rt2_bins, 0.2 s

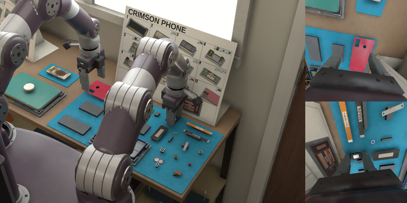R 561 -96 13, 0 0 -100, -100 0 0, 37. L 525 217 68, 0 0 -100, 100 -2 0, 78. Base. Camera -397 -586 1066, 63 38 -67, 52 -85 1

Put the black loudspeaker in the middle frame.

0 128 128 128 128 128 128 155 128 128 128 128 128 128 43 128 128 128
